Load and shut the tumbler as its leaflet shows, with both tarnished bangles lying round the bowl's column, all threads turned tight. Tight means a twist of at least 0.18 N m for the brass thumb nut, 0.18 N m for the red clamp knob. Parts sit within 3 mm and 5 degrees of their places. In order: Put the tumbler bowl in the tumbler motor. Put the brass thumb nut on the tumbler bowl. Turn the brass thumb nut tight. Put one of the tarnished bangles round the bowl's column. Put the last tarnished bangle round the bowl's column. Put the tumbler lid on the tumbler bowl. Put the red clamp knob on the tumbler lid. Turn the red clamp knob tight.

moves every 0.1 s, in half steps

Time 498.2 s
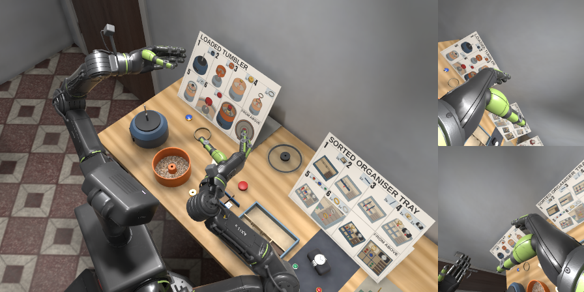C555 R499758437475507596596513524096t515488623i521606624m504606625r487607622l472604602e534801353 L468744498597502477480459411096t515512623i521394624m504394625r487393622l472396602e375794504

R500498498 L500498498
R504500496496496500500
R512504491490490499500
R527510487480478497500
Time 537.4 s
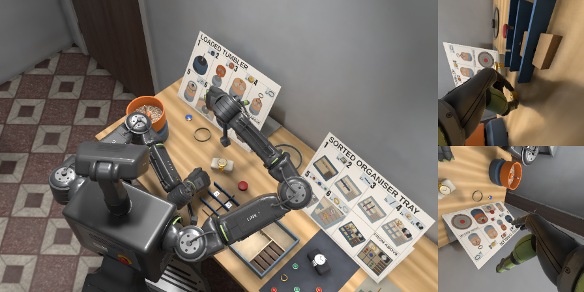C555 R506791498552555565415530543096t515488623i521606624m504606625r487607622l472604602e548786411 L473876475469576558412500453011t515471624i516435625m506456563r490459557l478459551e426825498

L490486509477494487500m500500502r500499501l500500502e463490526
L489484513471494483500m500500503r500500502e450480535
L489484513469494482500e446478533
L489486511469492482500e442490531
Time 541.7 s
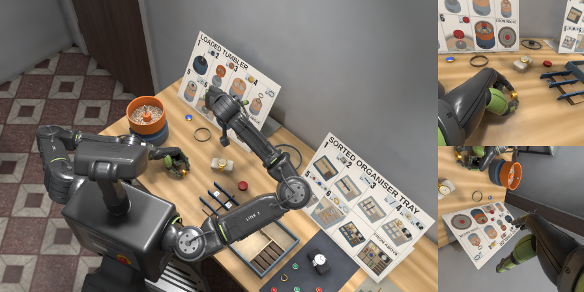C555 R505791498552555565415531543096t515488623i521606624m504606625r487607622l472604602e548786411 L463875484549573452430501429011t516471624i516435625m506456564r490457557l478458552e346842500

L500500496t499493498i500507498
Lt500498499i500503499m500501500
Lt500501500i500499500m500501501r500501501
Lt501503500i501497500
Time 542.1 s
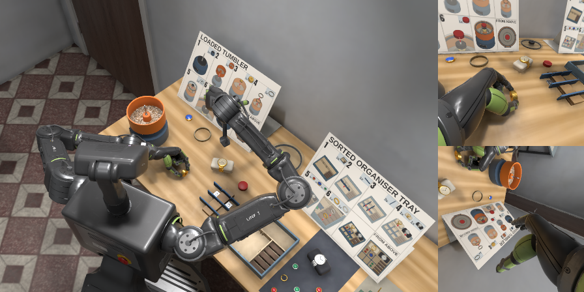C555 R506791498552555565415531543096t515488623i521606624m504606625r487607622l472604602e548786411 L463875484549573452430500429012t515472624i515434625m506456564r490457557l478458551e346842500

Lt500505500i500495500
Lt500507500i500494500m500501504r500502503l500501501
Lm500500506r500503504l501503503
Lt500503501m500501507r500501506l500501504
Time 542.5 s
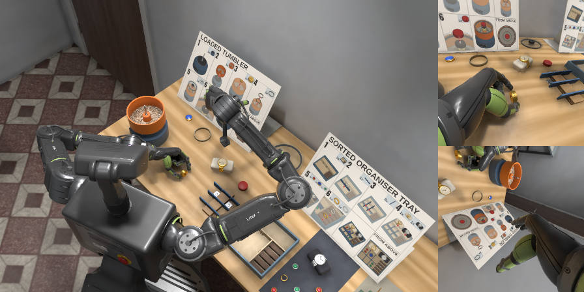C555 R506791498552555565415531543096t515488623i521606624m504606625r487607622l472604602e548786410 L463876484548573452430500429021t515478624i516428625m506457568r490460560l478460553e346842500

Lm500500506l500501503
Li499500500r500499503
L500496498r500500502l500500502
L502496498504500506500r500500502
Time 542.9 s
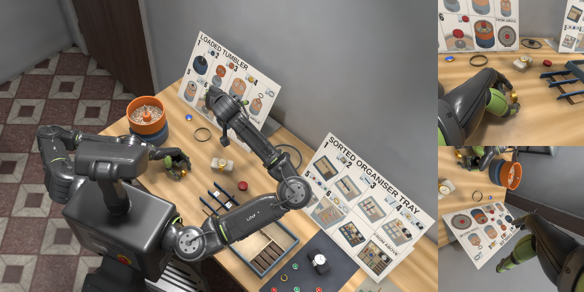C555 R506791498552555565415531543096t515488623i521606624m504606625r487607622l472604602e548786410 L463876484548573452430500429023t515479625i515427625m506457573r490460564l478460556e346842500

L502494496511500511500m500500501
L504494496519500517500l500500502
L504494494523498523500
L506494492525498525500
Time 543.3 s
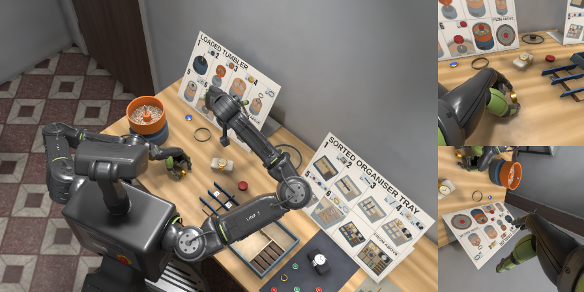C555 R506791498552555565415531543096t515488623i521606624m504606625r487607622l472604602e548786410 L463875484539584462430500428023t515479625i515427625m506457574r490460566l478460558e353841503

L506494494525500527500l501500501
L506494494525500527500
L504496494525500527500l501501501e569480522
L504496492525500527500
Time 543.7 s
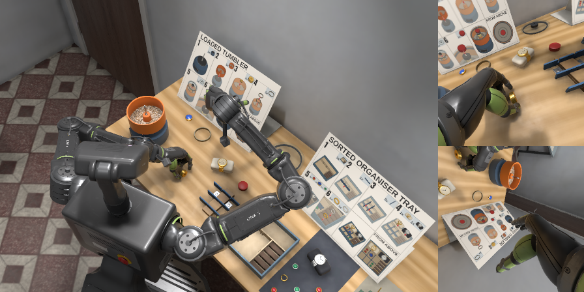C555 R506791498552555565415531543096t515488623i521606624m504606625r487607622l472604602e548786410 L464875484522595479430500428023t515479625i515427625m506457574r490460566l479461559e366839508

L506496492523500525500
L506496492523500525500
L506498494525500527500
L504498492525500527500
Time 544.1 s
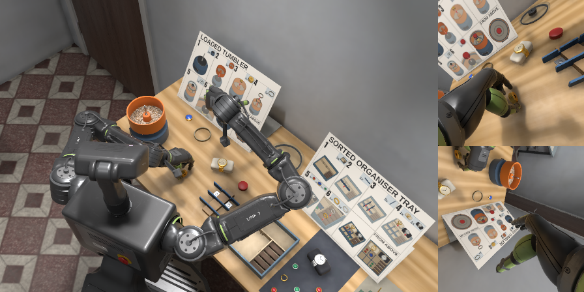C555 R506791498552555565415531543096t515488623i521606624m504606625r487607622l472604602e548786410 L464875483503600497430500428023t515479625i515427625m506457574r490460566l479461560e382835511

L504498492525500527500
L504500492525500527500e578472496
L506502492525500527500e580460494
L504500494525500525500e578450490
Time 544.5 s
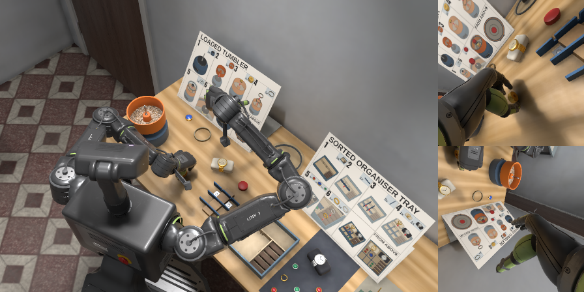C555 R506791498552555565415531543096t515488623i521606624m504606625r487607622l472604602e548786410 L464875483483597516430500428023t515479625i515427625m506457574r490460566l479461560e399829510

L504500494525500525500e573450486
L504502492525500527500e575452480
L504502492525500527500e577452472
L504504494523500525500e568462468
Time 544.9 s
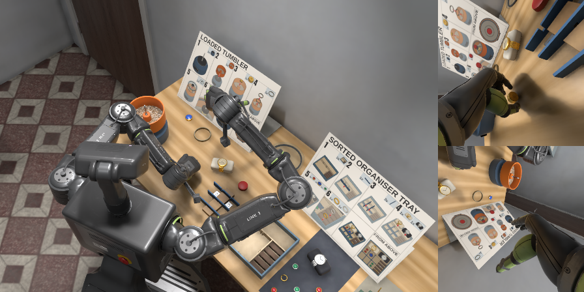C555 R506791498552555565415531543096t515488623i521606624m504606625r487607622l472604602e548786410 L465876483465587534430500428023t515479625i515427625m506457574r490460566l479461560e415819505

L502502494523500525500e562468467
L500502494519502521500e550476469
L500502496515502513500e539476474
L500500498508500508500
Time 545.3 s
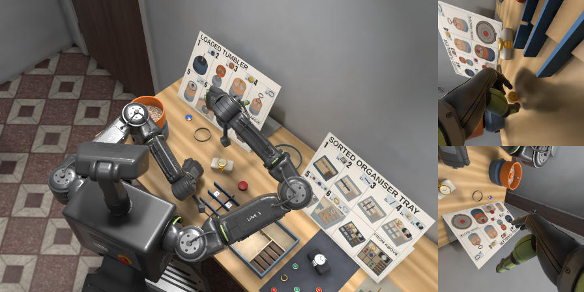C555 R506791498552555565415530543096t515488623i521606624m504606625r487607622l472604602e548785411 L465876482453575546430500429023t515479625i515427625m506457574r490460566l479461560e426813499

hold
hold
hold
hold
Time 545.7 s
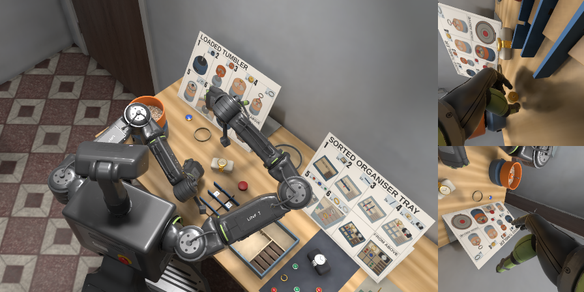C555 R506791498552555565415531543096t515488623i521606624m504606625r487607622l472604602e548786411 L465876482452574547430500428023t515479625i515427625m506457574r490460566l479461560e427812498

L496498500
hold
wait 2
L496498500
L494498500t500494500i500505501
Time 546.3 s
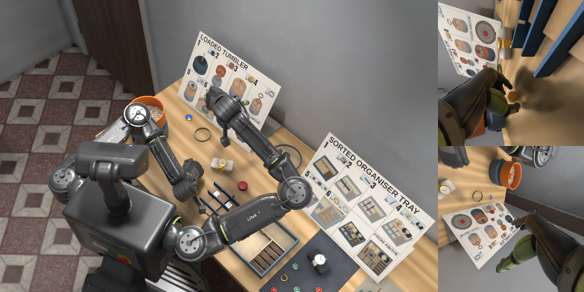C555 R506791498552555565415530543096t515488623i521606624m504606625r487607622l472604602e548786410 L465876482452574547430500428023t515479625i515427625m506457574r490460566l479461560e427812499

Li501510501
Lt500494500i500505500
Lt500495500i500506500
Lt500498499i500505499
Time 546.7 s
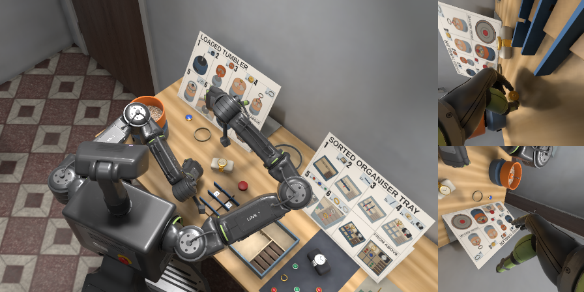C555 R506791498552555565415530543096t515488623i521606624m504606625r487607622l472604602e548786410 L464876483452574547430500428013t515473625i515433626m507457574r490460566l479461560e427812499

Lt500494498i501510497m500500498r500500499l500500498
Lt501490497i502513496m500500497r500500497l500500497
Lt501488497m500500497l501500497
Lm500500497r500500497l501500497
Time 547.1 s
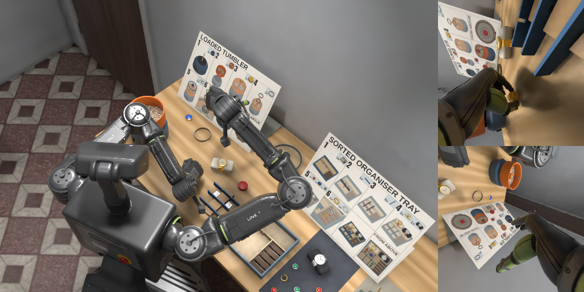C555 R506791498552555565415530543096t515488623i521606624m504606625r487607622l472604602e548786410 L464876483452574547430500428012t515474624i515436625m507457572r490460563l479461557e427812499

Lm500500497r500500497
Lm500500497l500500498
Lm500500497r500500497l500500498
hold
Lm500500497r500499497l500499498
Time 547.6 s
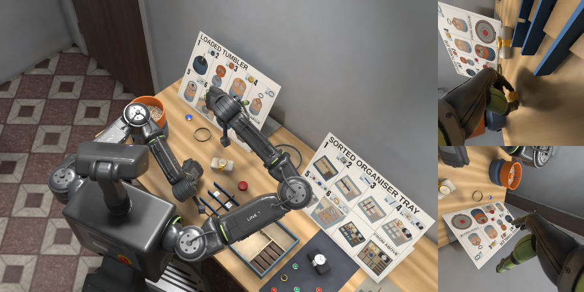C555 R506791498552555565415530543096t515488623i521606624m504606625r487607622l472604602e548786410 L464876483452574547430500428012t515473624i515436625m507456567r491460559l479461554e427812499

L498494498
L498490498498500498500m500500497l500499498
L496490500494500494500m500499498r499499499l500499499
L496492502489500489500
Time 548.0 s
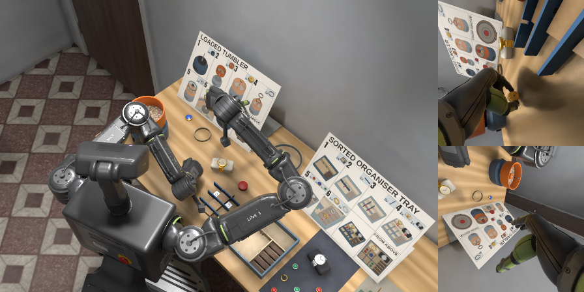C555 R506791498552555565415530543096t515488623i521606624m504606625r487607622l472604602e548786410 L464875482453575546430500429012t515473624i515436625m507456564r491459557l479460552e426812500

L494492504483500481500e461492524
L494492504477500475500m500499499r500499499l500499499e450476531
L492492504475500473500e440484533
L494492504475500473500e434498534
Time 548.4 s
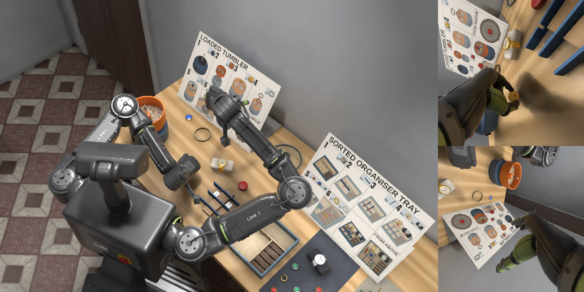C555 R506790498552555565415530543096t515488623i521606624m504606625r487607622l472604602e548785411 L464874483465587535430500429013t515473624i515436625m507455563r490458556l478459551e415809506

L492496504475500473500e428512532
L494494504475500473500e427510528
L492496504473500473500
L492496506473500473500
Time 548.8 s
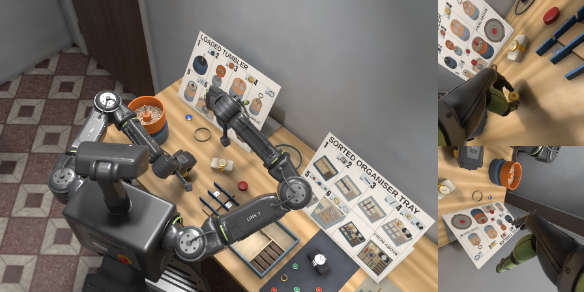C555 R506790498552555565415530543096t515488623i521606624m504606625r487607622l472604602e548785410 L464874483485598514430500429013t515473624i515436625m507455563r490458556l478458551e400811512

L490500507475500473500
L492498506474500471500
L492498504475500473500
L492500504475500473500
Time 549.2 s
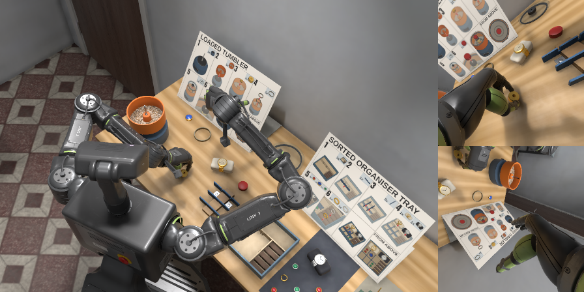C555 R506791498552555565415531542096t515488623i521606624m504606625r487607622l472604602e548786410 L463874483505600494430500429013t515473624i515436625m507455563r490458556l478458551e382817514

L492502504475500473500
L492504506475500473500e421524490
L494502506475500473500e423520488
L492504504473500473500
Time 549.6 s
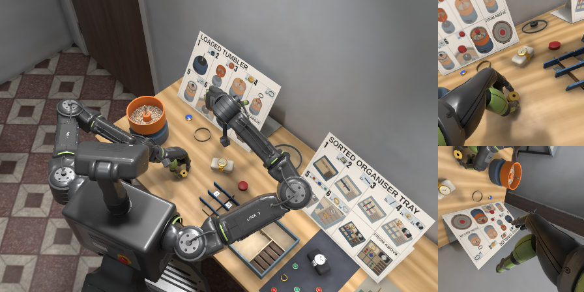C555 R506791498552555565415531543096t515488623i521606624m504606625r487607622l472604602e548786410 L463875484524594476430500429013t515473624i515436625m507455563r490458556l478458551e365822512

L492504504474500471500
L494506504477500473500
L496506502479500479500
L496504500485500485500
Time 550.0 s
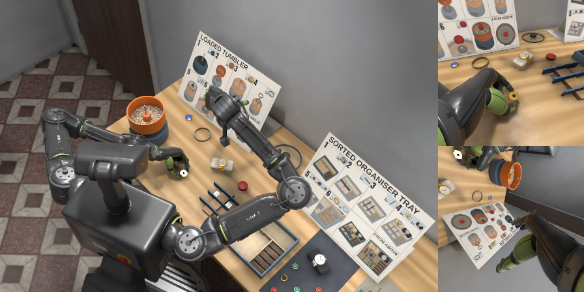C555 R505791498552555565415531542096t515488623i521606624m504606625r487607622l472604602e548786410 L463876484541582460430500429013t515473624i515436625m507455563r490458556l478458551e353828508

L496504500491500490500
L498504500
L500502498
hold
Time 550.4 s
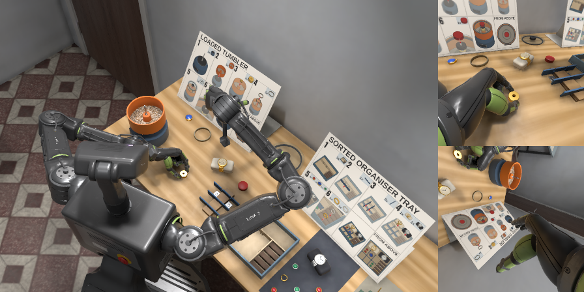C555 R506791498552555565415531543096t515488623i521606624m504606625r487607622l472604602e548786410 L462877484544579457430500429013t515473624i515436625m507455563r490458556l478458551e350829506

hold
hold
hold
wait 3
L500500498
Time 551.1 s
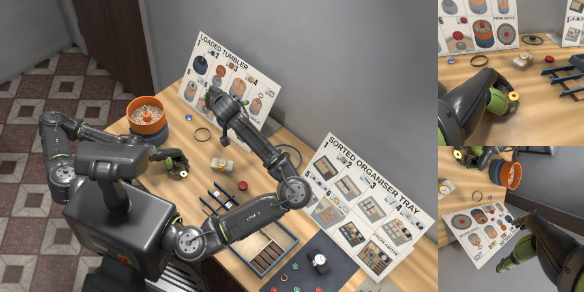C555 R506791498552555565415531543096t515488623i521606624m504606625r487607622l472604602e548786410 L463877484544579457430500429013t515473624i515436625m507455563r490458556l478458551e351830506

L500502498t501491498i501508498
Lt500497499i500503499
Lt500501500i500499500
Lt500503500i500497500
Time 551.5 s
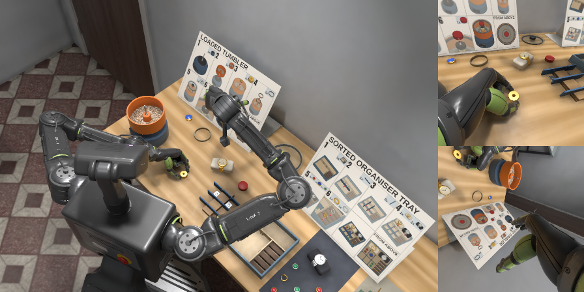C555 R506791498552555565415531543096t515488623i521606624m504606625r487607622l472604602e548786410 L463877484544579457430500429015t515475624i515435625m507455563r490458556l478458551e351830506

Lt500505500i500495500
Lt500508500i500490500m500501505r500500503l500502504
L500498498t500508500i500493500m500502507r500501504l500501503
Lt499507500m500502507r500500505l501502506
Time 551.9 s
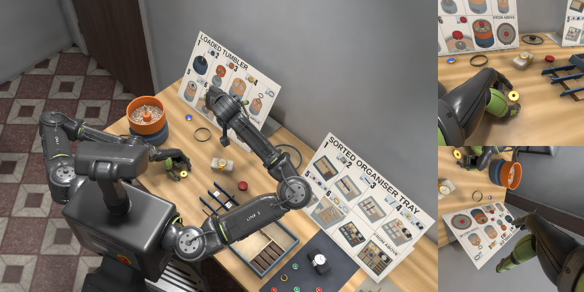C555 R506791498552555565415531543096t515488623i521606624m504606625r487607622l472604602e548786410 L463877484544579457430500429025t516481624i515426625m507456567r490458559l478460553e351830506

Lm499500506r500500504
Lt499501500m499500504r500500503l500500503
Lm500500503r500500502l500500502
L500492498t500499500m500500502r500500502l500500502
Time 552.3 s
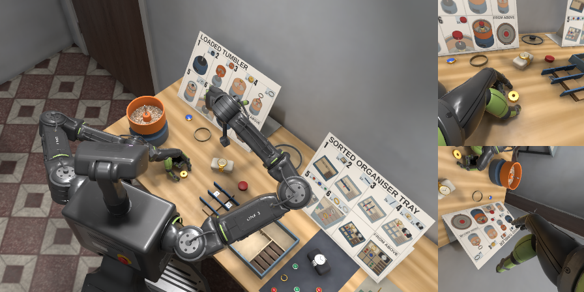C555 R506791498552555565415531543096t515488623i521606624m504606625r487607622l472604602e548786410 L463877484544579457430500429028t515484624i515426625m506457573r490458563l478461558e351830506

L500484498
L500474498504494504500t500497500r500501501
L500470498506486508500r500501501
L500476494511478511500e535494512
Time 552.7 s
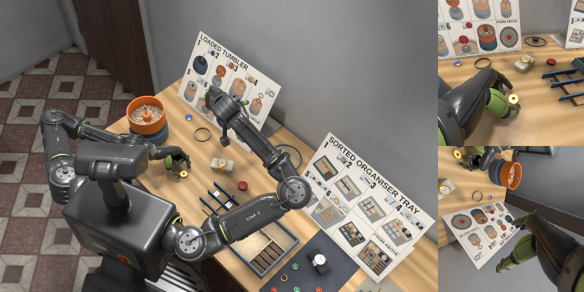C555 R506791498552555565415531543096t515488623i521606624m504606625r487607622l472604602e548786410 L463873484544582462435500424026t515482624i515426625m506457574r490459565l478461559e352828507

L502484492513472515500r500501501
L502484492513470517500
L502486492511470519500
L502488494511470519500
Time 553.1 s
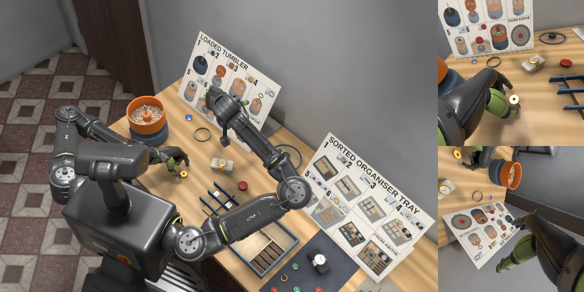C555 R506791498552555565415531543096t515488623i521606624m504606625r487607622l472604602e548786410 L463870483539590479453500412025t515481624i515426625m506457574r490460566l478461559e365828511

L504490494509470520500
L504490492507470522500e595486509
L504492494507470522500e594482503
L502492494507470522500e594478495
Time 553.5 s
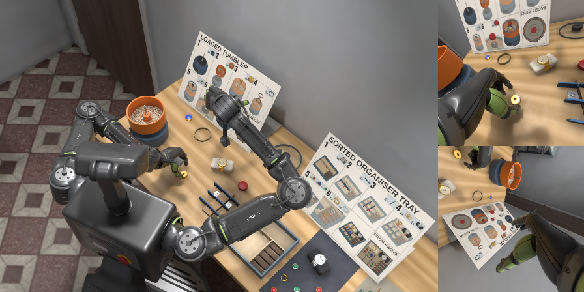C555 R506791498552555565415531543096t515488623i521606624m504606625r487607622l472604602e548786411 L463869483528596492474500403025t515481624i515426625m506457574r490460566l478461559e383826513

L502492494505470524500e588462495
L504494494503470524500e586444491
L504496494501470524500e577438488
L504496496501470522500e569442484
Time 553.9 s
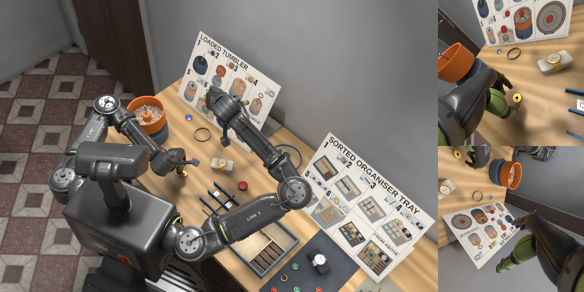C555 R506791498552555565415531543096t515488623i521606624m504606625r487607622l472604602e548786410 L463868483512599499497500400025t515481624i515426625m506457574r490460566l478461559e401816511

L502498496501470522500e563444479
L502506496503476518500e553454479
L500512496507482514500e545470480
L498508498e525482487
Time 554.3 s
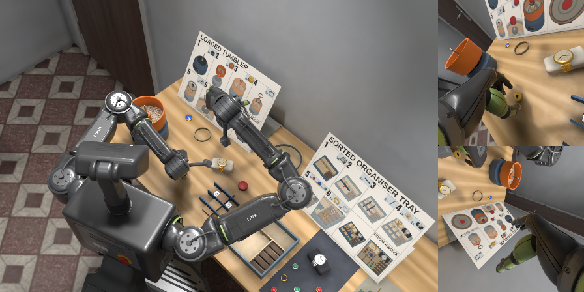C555 R506791498552555565415530543096t515488623i521606624m504606625r487607622l472604602e548786410 L463870482500600504513504401025t515481624i515426625m506457574r490460566l478461559e413806507

Le510492493
L498498500500500500500
hold
L498500498
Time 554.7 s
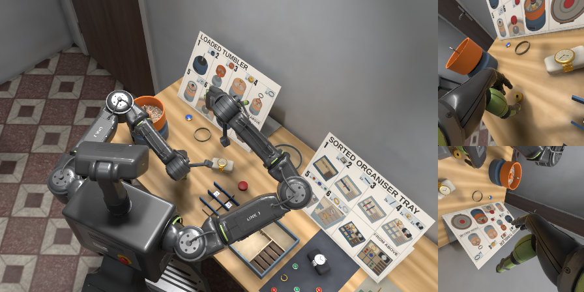C555 R506791498552555565415531543096t515488623i521606624m504606625r487607622l472604602e548786410 L463870483500600504513504401025t515481624i515426625m506457574r490460566l478461559e414805506

Lt500503501i500495501m500500504
Lt500512502i502486502m499496521
Lt500523500i503477500m498475542
Lt500525498i507476498m498452543
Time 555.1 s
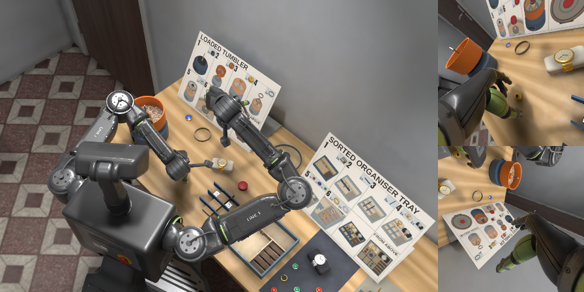C555 R506791498552555565415530543096t515488623i521606624m504606625r487607622l472604602e548786410 L463870482500600504513504401058t515498625i518406627m505444609r490460566l478461559e414805506

Lt500519497i505484497m501444527
Li505492498m502466508
Lm502481500
hold
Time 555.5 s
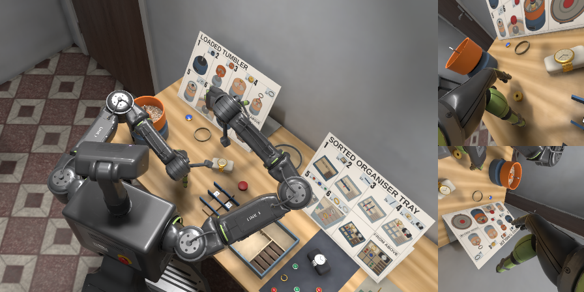C555 R506791498552555565415530543096t515488623i521606624m504606625r487607622l472604602e548786410 L463870482500600504513504401096t515512623i523396625m506396625r490460566l478461559e414805506

hold
Lt500484501i500511500m500513500
Lt500483501i500512500m500513500
Lt500486501i500511500m500512500
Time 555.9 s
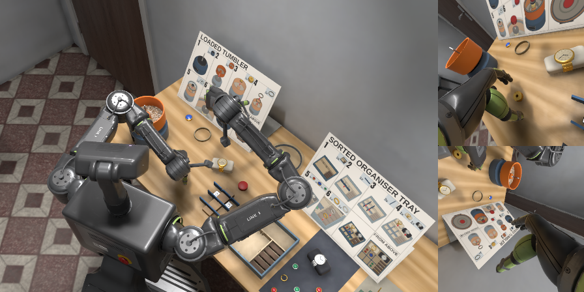C555 R506791498552555565415530543096t515488623i521606624m504606625r487607622l472604602e548786410 L463870482500600504513504401076t515497624i524407625m506406625r490460566l478461559e414805506

Lt500487500i500511500m500512500
Lt500486500i500513500m500512500
Lt500487500i500512500m500512500
Lt500496500i500506500m500510500
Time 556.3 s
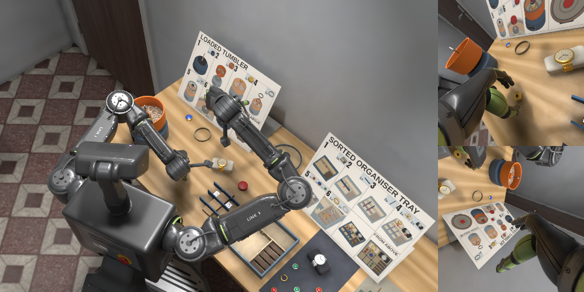C555 R506791498552555565415530543096t515488623i521606624m504606625r487607622l472604602e548786410 L463870482500600504513504401047t515483624i524421625m506420625r490460566l478461559e414805506

Lt500498500i500505500m500505500
Lt500502500i500501500m501500500
Lt500496500i500503500m500501500r500500499
Lt500498500m500502500r500500501
Lt500497500r499500500
Lt500499500r500500501
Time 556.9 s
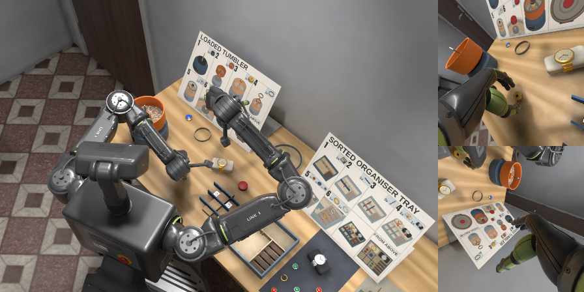C555 R506791498552555565415530543096t515488623i521606624m504606625r487607622l472604602e548786410 L463870482500600504513504401040t515480625i524426625m506425625r490460566l478461559e414805506

L498502500t500500499e500496500
L498504500t500501500e502486498
L496504502t500501500e500482498
L496504502e504488496
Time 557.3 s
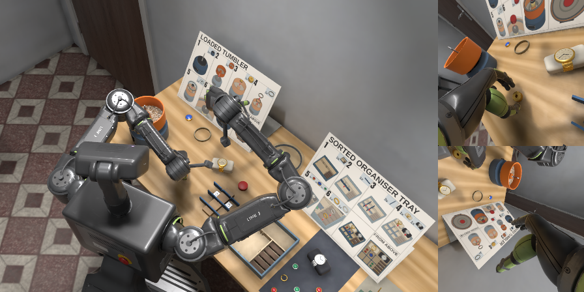C555 R506791498552555565415530543096t515488623i521606624m504606625r487607622l472604602e548786410 L463871483500600504513504401041t515481624i523426625m506425625r490460566l478461559e415803506

L496506502
L498506502
L496508502
L496510502
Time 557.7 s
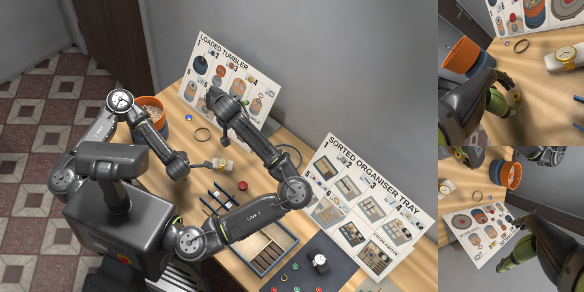C555 R506791498552555565415531542096t515488623i521606624m504606625r487607622l472604602e548786410 L463873483500600504513504401041t515481624i524426625m506425625r490460566l478461559e415803506

L498516500
L498520500500500500500
L498520500
L498516500
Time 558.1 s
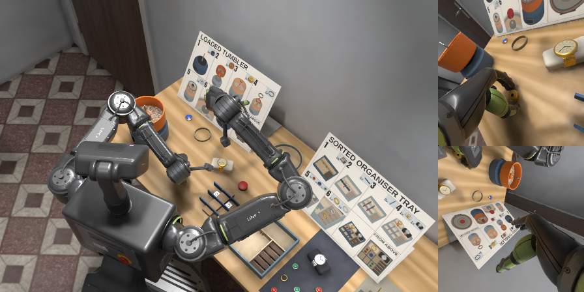C555 R506791498552555565415530543096t515488623i521606624m504606625r487607622l472604602e548786410 L463877484500600504513504401041t515481624i524426625m506425625r490460566l478461559e415806506

hold
hold
hold
hold
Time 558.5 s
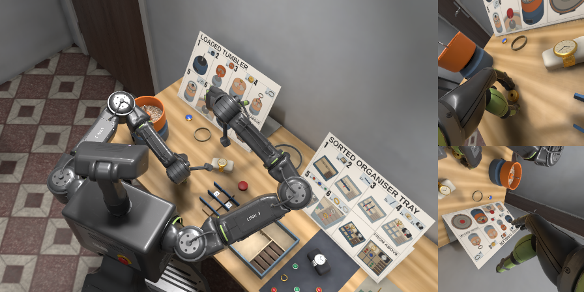C555 R506791498552555565415530543096t515488623i521606624m504606625r487607622l472604602e548786410 L463877484500600504513503401040t514481624i523426625m506425625r490460566l478461559e415806506

L496504500t501495500i500506500m500506500
Lt501489500i500512500m500512500
Li500511500m500511500
L496504500t501488500i500506500m500505500
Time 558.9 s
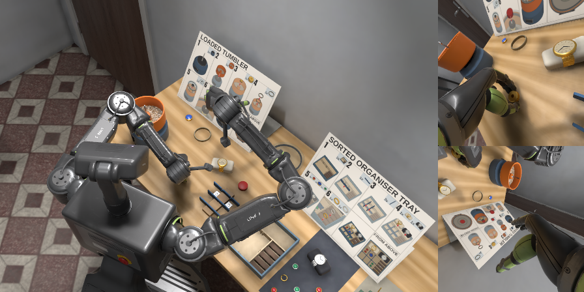C555 R506791497552555565415530543096t515488623i521606624m504606625r487607622l472604602e548786410 L463877483500600503513503401025t515477625i524437626m506436625r490460566l478461559e415806506

L496504502t501495499i500502499r500500499
Lt501491498i499504499m500503499r500500498l501500499
Lt501485496i499507498m500507497r500500497l501500497
Lt502482495i499508498m500507497r500500497
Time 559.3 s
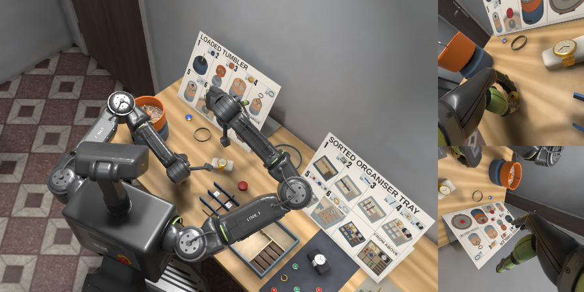C555 R506791498552555565415530543096t515488623i521606624m504606625r487607622l472604602e548786411 L463877483500600503513503401022t515475624i523439625m506438625r490460564l479461557e415806506

Lt502481495i499508498m500508497r500500497l501500497
Lr500500497
Lr500500497l500500498
Lr500500497l500500498
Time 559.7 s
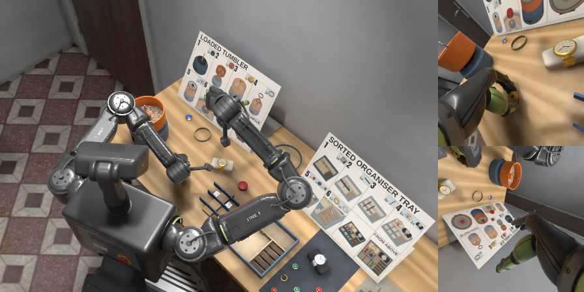C555 R506791497552555565415530543096t515488623i521606624m504606625r487607622l472604602e548786411 L463877483500600503513503401021t515474624i523439625m507438625r490460560l479461555e415806506

hold
Lm499507497r500499497l500499498
L496498500
L496494500
L498480500502498502500r499499499l500499499
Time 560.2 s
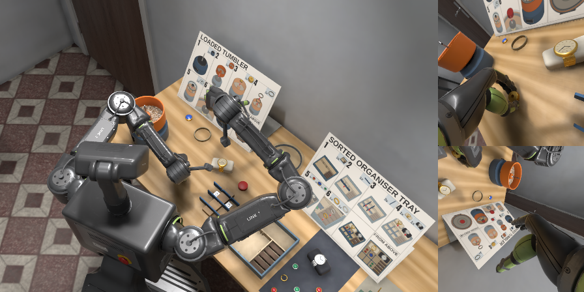C555 R506791498552555565415530543096t515488623i521606624m504606625r487607622l472604602e548786411 L463877484499600504513504401021t515474624i523439625m506438625r491459557l479460552e415806506

L498462500500496500500e500472496
L494438500500490500500e496432492
L486418503500486500500t501483495i499508497r500499499l500499499e491400482
L476404509500480500500e477388479
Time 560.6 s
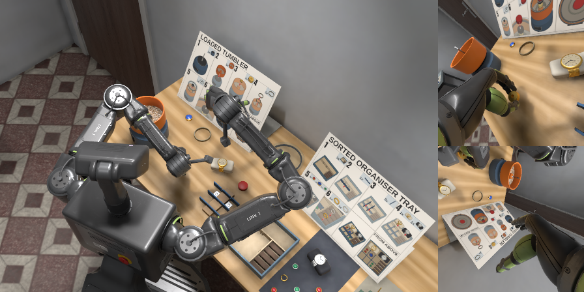C555 R506791498552555565415530543096t515488623i521606624m504606625r487607622l472604602e548786410 L462865484499600504520504402020t515474624i524439625m506438625r490458557l478459551e414793504

L465400516500476500500e461386474
L447406523500474500500e441400477
L433418528500472500500e427416482
L422432536500468502500e419420476
